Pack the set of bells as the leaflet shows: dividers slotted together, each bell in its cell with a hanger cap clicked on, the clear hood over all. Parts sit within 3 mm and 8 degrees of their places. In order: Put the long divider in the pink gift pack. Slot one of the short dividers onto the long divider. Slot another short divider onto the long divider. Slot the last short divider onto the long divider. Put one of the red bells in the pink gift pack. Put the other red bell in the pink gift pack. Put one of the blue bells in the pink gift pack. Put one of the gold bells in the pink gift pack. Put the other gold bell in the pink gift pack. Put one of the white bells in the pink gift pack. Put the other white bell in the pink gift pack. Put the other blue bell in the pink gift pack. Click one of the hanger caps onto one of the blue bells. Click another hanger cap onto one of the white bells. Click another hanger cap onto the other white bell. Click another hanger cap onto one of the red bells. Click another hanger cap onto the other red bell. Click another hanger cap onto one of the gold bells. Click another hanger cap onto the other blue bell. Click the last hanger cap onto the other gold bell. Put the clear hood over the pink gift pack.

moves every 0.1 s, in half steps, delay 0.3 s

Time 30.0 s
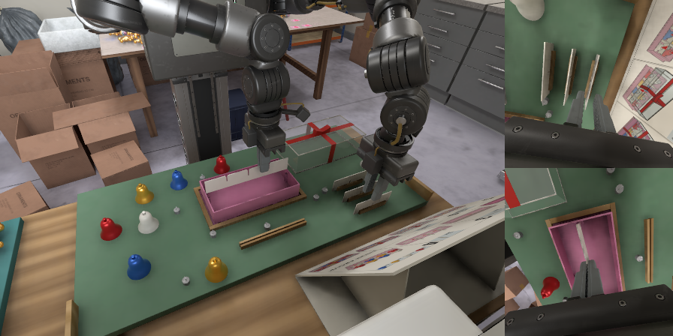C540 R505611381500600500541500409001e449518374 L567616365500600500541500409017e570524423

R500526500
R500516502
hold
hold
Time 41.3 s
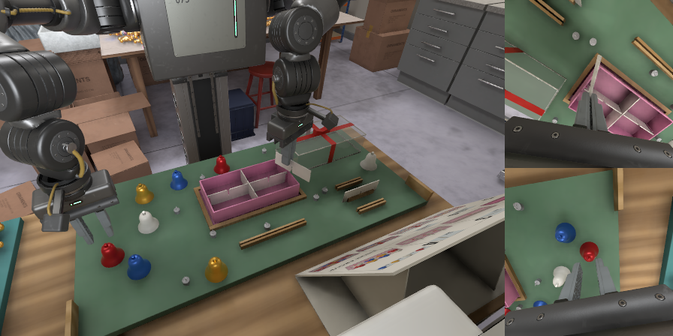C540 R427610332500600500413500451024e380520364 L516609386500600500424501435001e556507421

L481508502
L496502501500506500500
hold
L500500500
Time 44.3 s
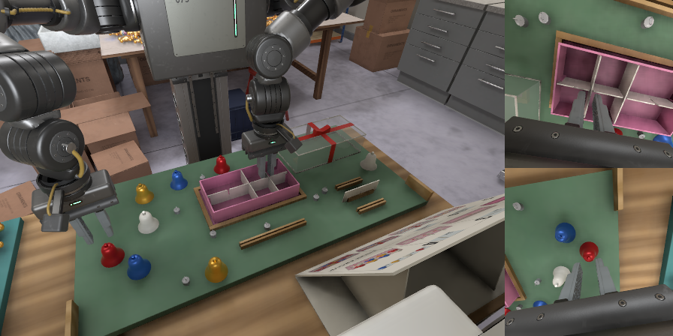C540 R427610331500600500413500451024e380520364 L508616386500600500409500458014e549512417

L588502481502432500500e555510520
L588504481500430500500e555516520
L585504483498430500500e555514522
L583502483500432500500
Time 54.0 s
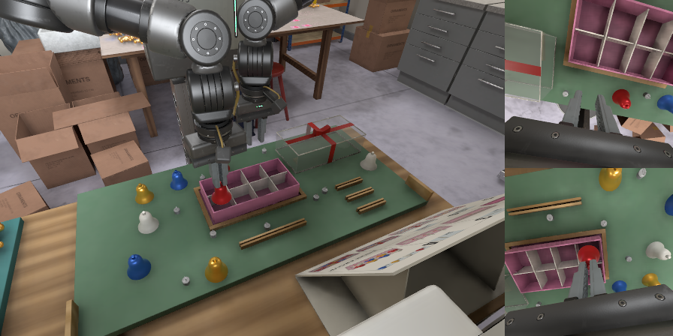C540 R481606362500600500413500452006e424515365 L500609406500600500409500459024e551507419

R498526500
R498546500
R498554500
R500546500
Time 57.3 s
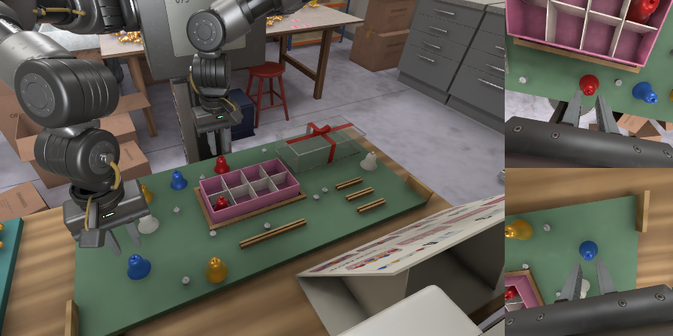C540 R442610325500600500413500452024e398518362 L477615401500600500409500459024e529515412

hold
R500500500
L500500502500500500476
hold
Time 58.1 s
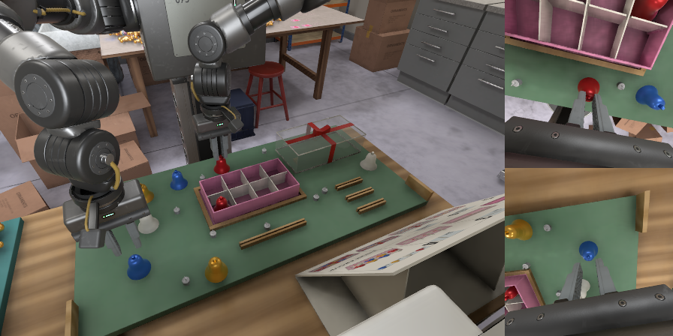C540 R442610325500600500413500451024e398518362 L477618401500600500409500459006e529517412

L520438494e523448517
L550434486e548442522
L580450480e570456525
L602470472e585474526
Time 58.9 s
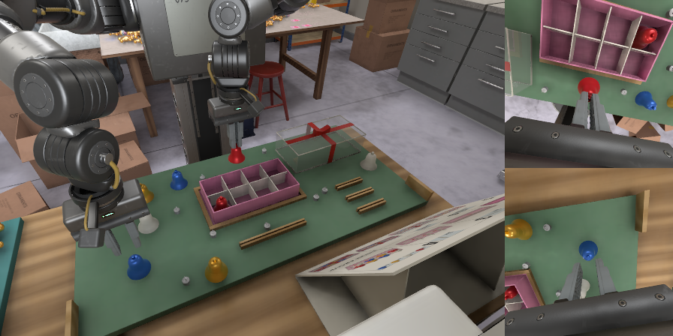C540 R442610325500600500413500452024e398519362 L493605397500600500409500459006e546506418

L552510486
L528514494
hold
hold
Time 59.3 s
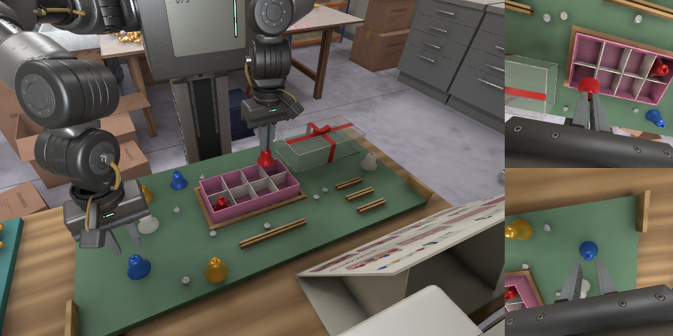C540 R442610325500600500413500452024e398518362 L510604392500600500409500459006e556506422

L500498500
hold
R502506500 L502506500
R502518498 L500518500
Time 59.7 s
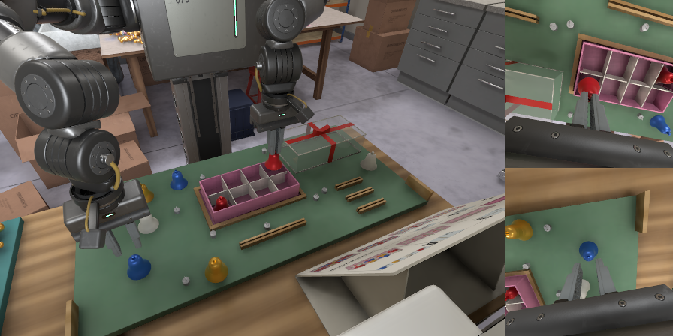C540 R442610325500600500413500452024e398518362 L512606391500600500409500459006e557506422

R502530498 L500536502
R500536498e509516496 L500552500
R500532498 L500552500
R500522498 L500538500
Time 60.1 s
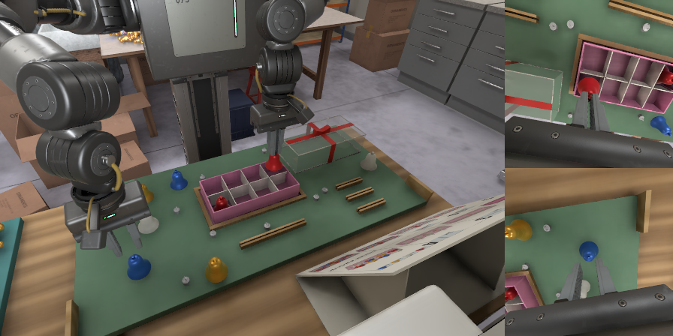C540 R443612325500600500413500451024e398520361 L512608391500600500409500459006e557509421

R500512500 L500518502
L500506502
R500500502
R500500502500500500476 L500500500500500500514
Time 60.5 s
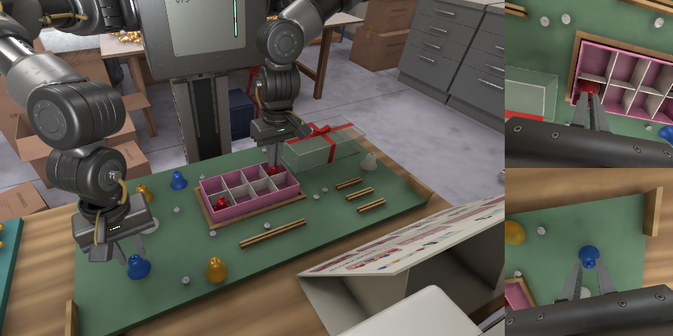C540 R443618325500600500413500451024e399523361 L513617391500600500409500459006e557515419

hold
hold
hold
hold
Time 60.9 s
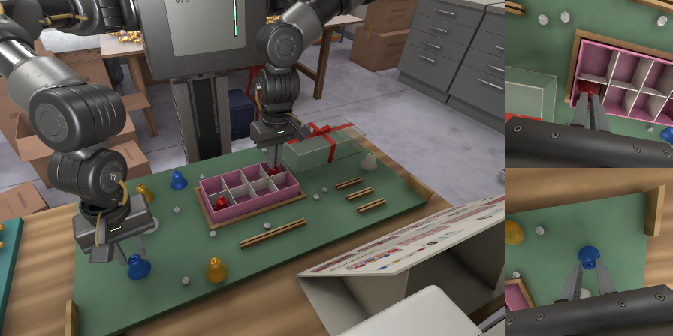C540 R443618325500600500413500451024e399523361 L512617391500600500409500459012e557515419

hold
R502494500 L500494500500500500504
R504464503 L502464500
R511432508 L510438502
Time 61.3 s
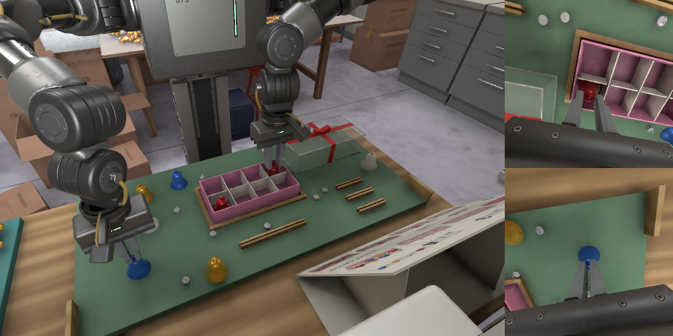C540 R443618325500600500413500451006e399523361 L512617391500600500409500459020e557515419

R534420525 L545442511e538452534
R558432547 L582468519e564470544
R579456561 L610492523e580486549
R590480566 L616502522e583496552
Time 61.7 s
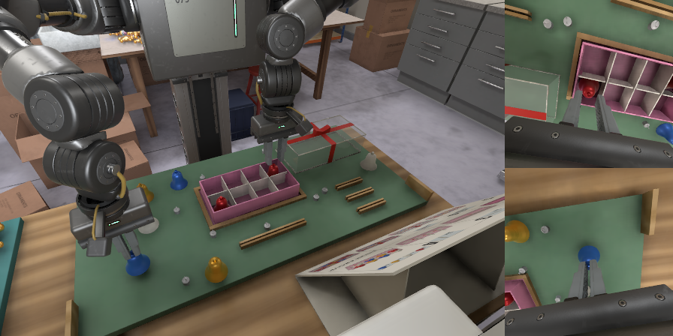C540 R444610326500600500413500452006e399517362 L513609391500600500409500459024e560508422

R592496568 L614502522e580498556
R590500570 L612500521e576500559
R589500572 L610500523e569500559
R592500570 L610502523e573512562
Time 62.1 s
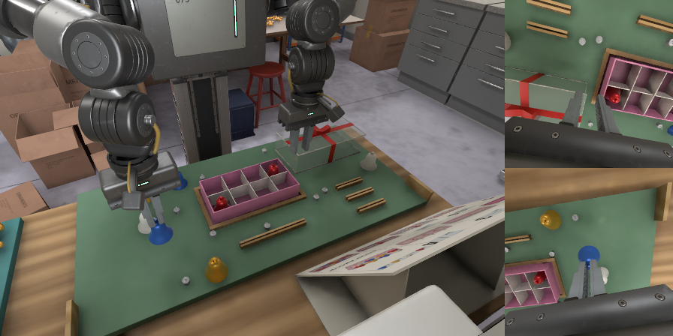C540 R459602337500600500413499451006e409513363 L534607396500600500409500459024e576506433

R592500570 L612502523e571524562
R592500568 L612502523e565522562
R592500570 L606502520e557522561
R588500569 L594502520e548526553
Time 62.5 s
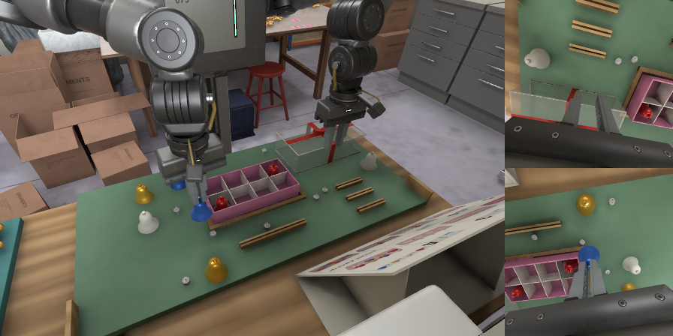C540 R477602351500600500413500452006e423513365 L556607400500600500409500459024e590509445

R582500566 L574510515
R578502559 L557514512
R560512545 L531512507
R541522531
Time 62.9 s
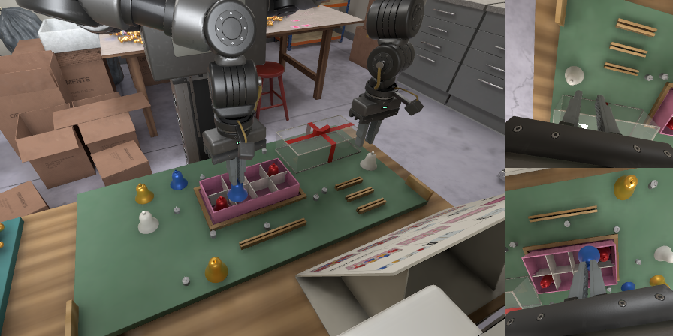C540 R495602365500600500413500451006e439514370 L576608404500600500409500459024e600513455

R517518516
R505508505
hold
L500500500
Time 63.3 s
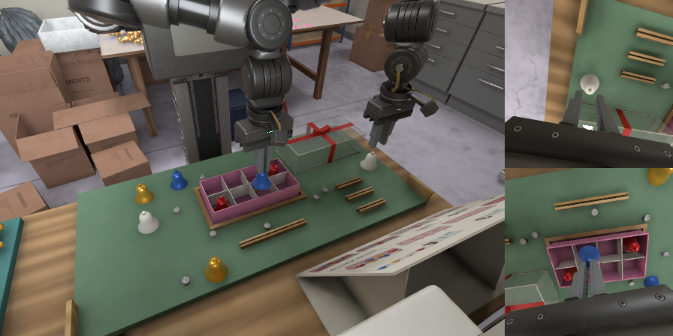C540 R506605373500600500413500452006e448517374 L581610405500600500409500459024e601514457

hold
R500506500
R498518500
R498536502
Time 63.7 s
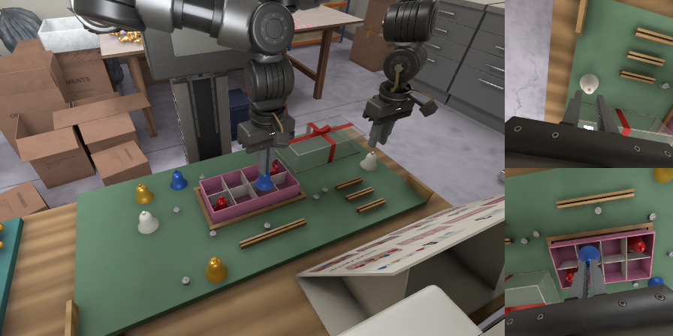C540 R506605373500600500413500452006e448517374 L581610405500600500409500459024e601514457

R500552502
R500554500
R500538500
R500518500498500500514
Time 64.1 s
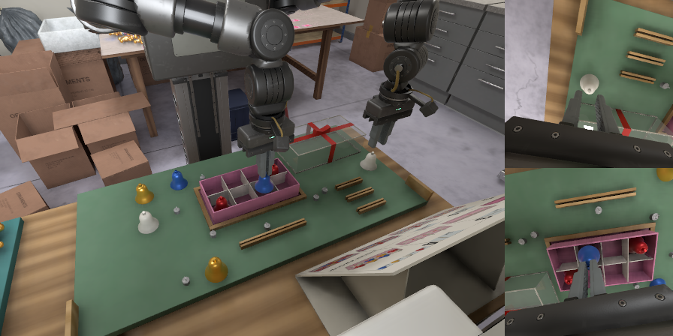C540 R506610373500600500413500452006e449521373 L581610405500600500409500459024e601514457

hold
R500502502500500500500
hold
R498482500500500500504
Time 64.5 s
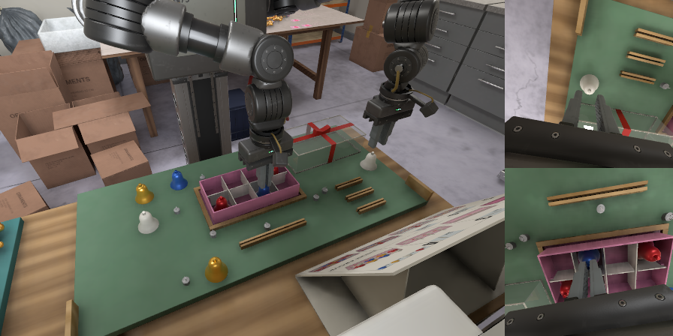C540 R506617373500600500413500451017e449525373 L581610405500600500409500459024e601514457

R498450498
R490438480
R474454448
R458480418e460478486
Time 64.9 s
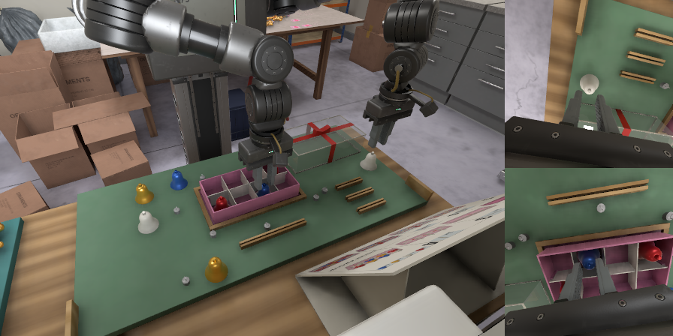C540 R506615373500600500413500451024e449522373 L581610405500600500409500459024e601514457

R451494402
R451500402
R451502404
R451502404
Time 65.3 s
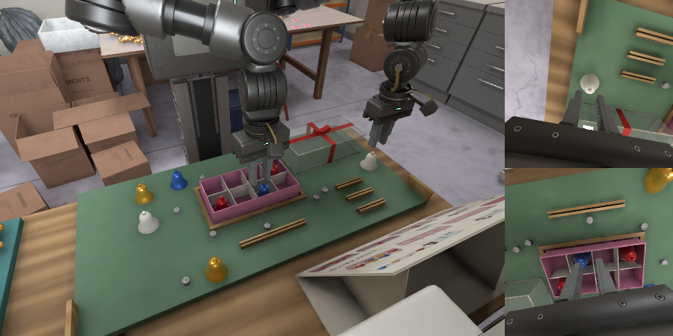C540 R500607362500600500413500451024e442517371 L581610405500600500409500459024e601515457

R451502402
R454502407
R457502413
R464504429
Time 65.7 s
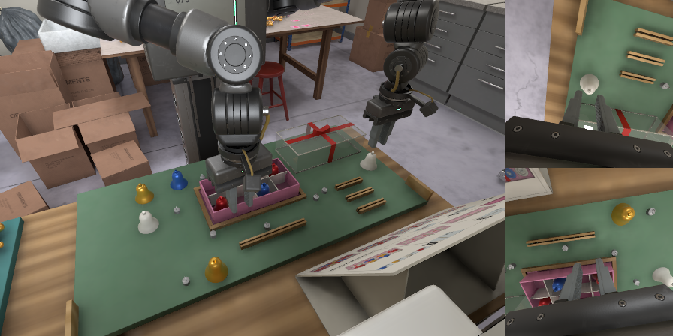C540 R491607343500600500413500451024e437519368 L581610405500600500409500459024e601515457

R473512445
R483514464
hold
R499502496
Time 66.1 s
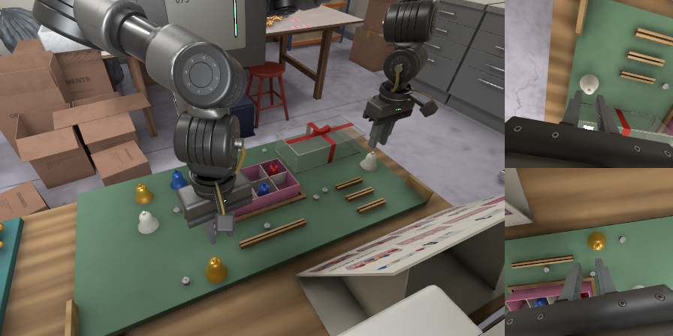C540 R483608327500600500413500451024e438522368 L581610405500600500409500459024e601515457

hold
hold
R500512500
R500526498
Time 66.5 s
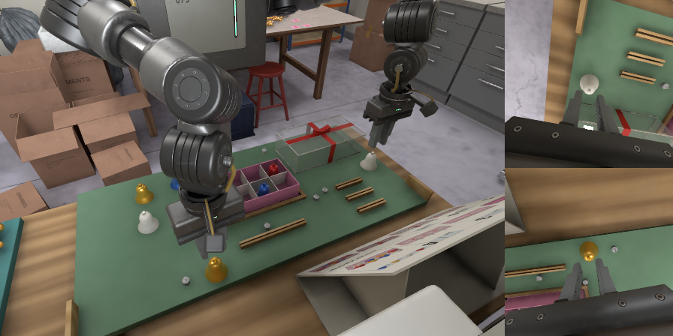C540 R481610324500600500413500451024e439523368 L581610405500600500409500459024e601515457

R500536498
R500534498
R500526500
R500518502
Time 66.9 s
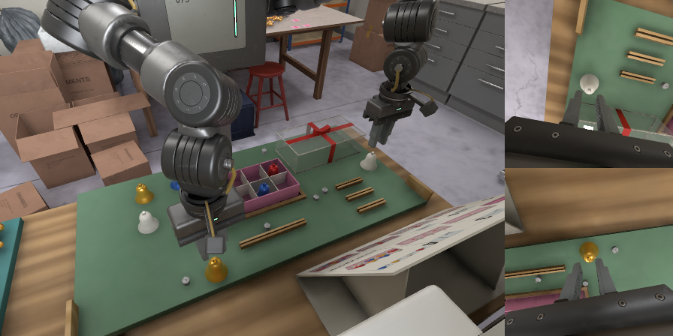C540 R481613324500600500413500451024e439526368 L581610405500600500409500459024e601515457

hold
hold
hold
R498500500500500500476
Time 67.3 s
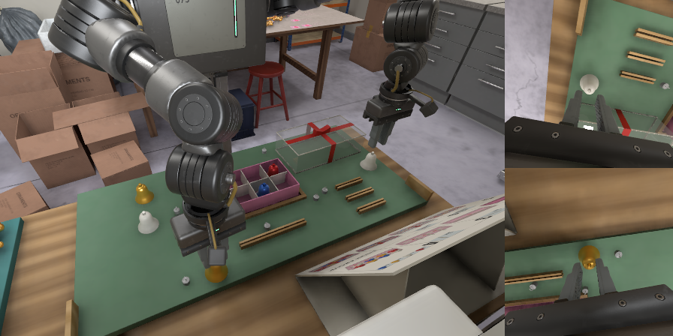C540 R481618324500600500413500451024e440529367 L581610405500600500409500459024e601515457

hold
hold
hold
hold
hold
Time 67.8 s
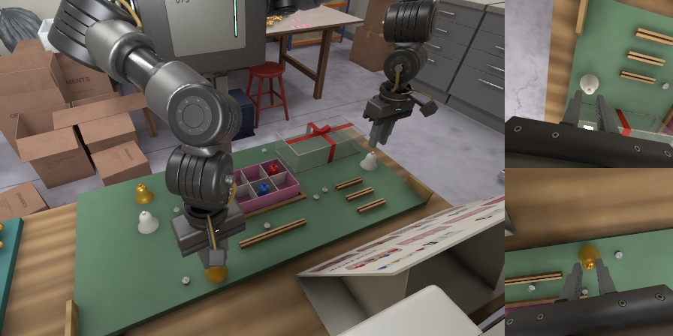C540 R481618324500600500413500451016e439529367 L581610405500600500409500459024e601515457

R500494502
R503468507
R505440517
R515434546
R521450578
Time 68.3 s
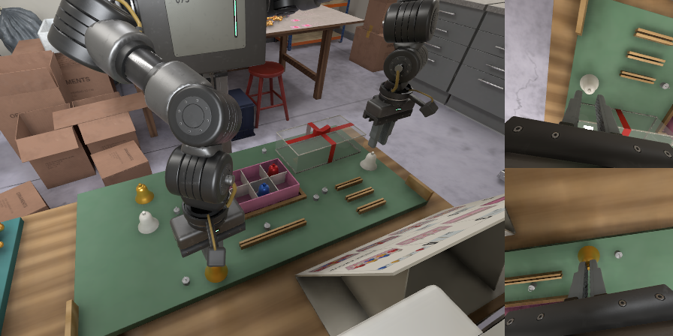C540 R481617324500600500413500451006e439528367 L581610405500600500409500459024e601515457

R527470597
R527482604
R527490606e491480502
R527492606e501480506
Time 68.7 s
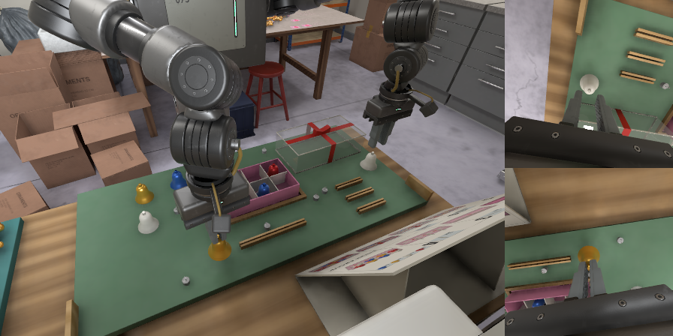C540 R484606334500600499413499451006e434518367 L581610405500600500409500459024e601515457

R528492600
R524494589
R520504570
R513512548
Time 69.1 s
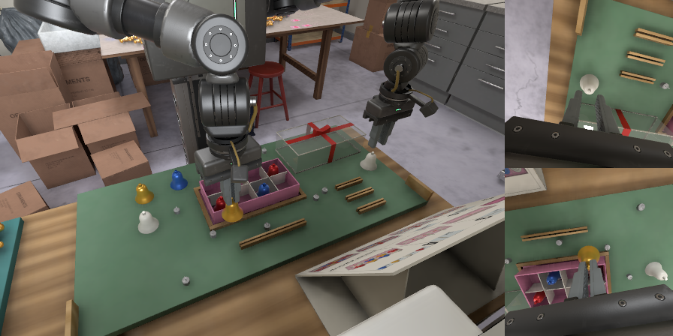C540 R490604355500600499413499451006e433514368 L581610405500600500409500459024e601515457

R507512526
hold
hold
R500500500
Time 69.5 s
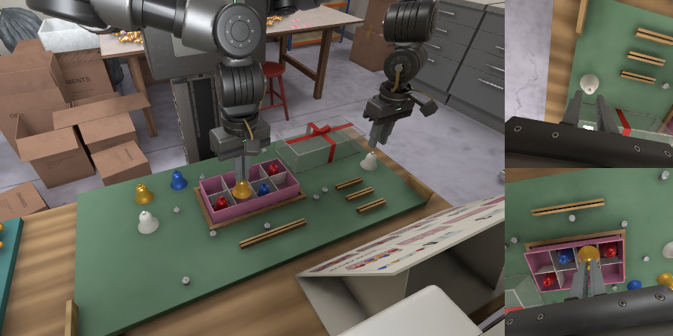C540 R493605367500600500413499451006e436515369 L581610405500600500409500459024e601515457

hold
R500508500
R500518500
R500536500
R498552500
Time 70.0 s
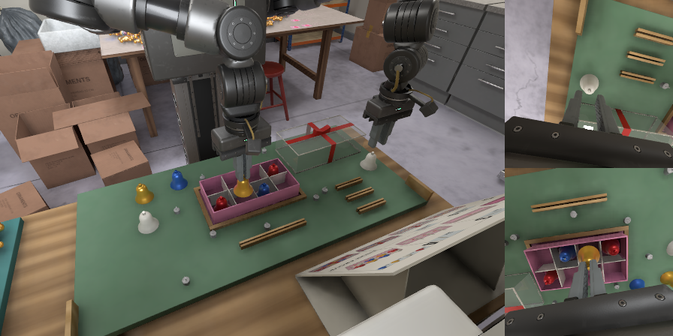C540 R494606368500600500413500451006e436515369 L581610405500600500409500459024e601515457

R498552500
R500538500
R500518500500500498514
hold
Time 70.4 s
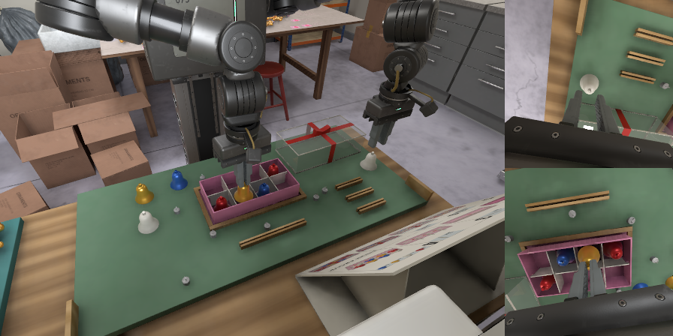C540 R493613368500600500413500451006e437521368 L581610405500600500409500459024e601515457

hold
R500500500
hold
hold
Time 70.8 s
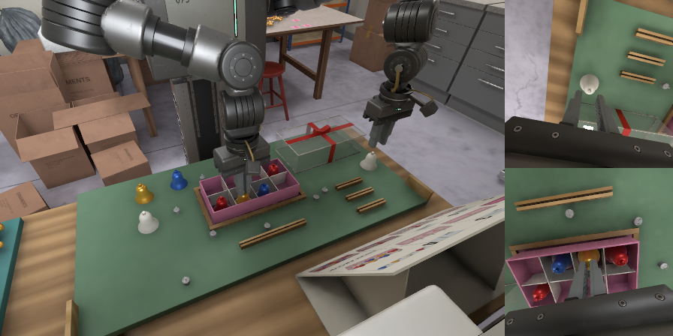C540 R493617368500600500413500451014e437523367 L581610405500600500409500459024e601515457

R498480502500500500504
R496446501
R471434502
R429454508
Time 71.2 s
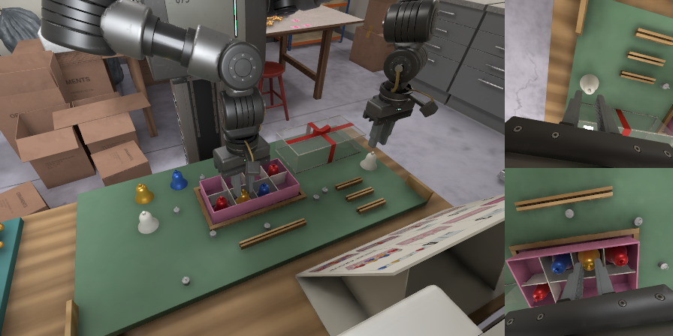C540 R493616368500600500413500451024e437523367 L581610405500600500409500459024e601515457

R394484511
R381498510e394488478
R379502512e393490484
R381502514
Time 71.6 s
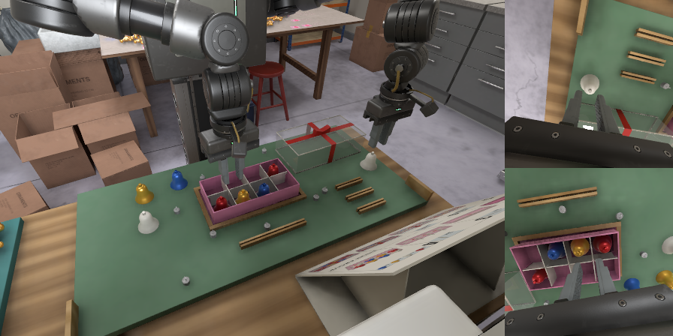C540 R482607369500600500413500451024e425516365 L581610405500600500409500459024e601515457

R383502514
R379502512
R383502510
R390502510
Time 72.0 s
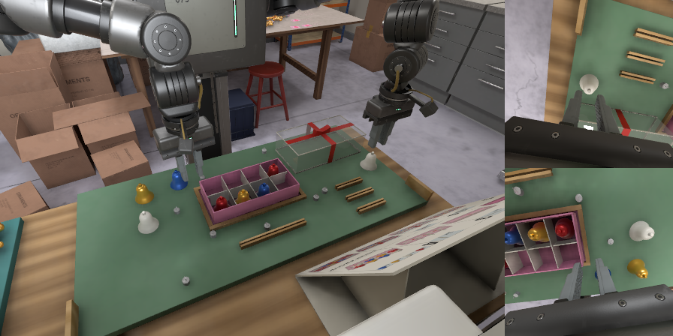C540 R459607371501600500413501451024e403515362 L581610405500600500409500459024e601514457

R406506509e413502517
R429512510e434504515
R456514507e463510509
hold
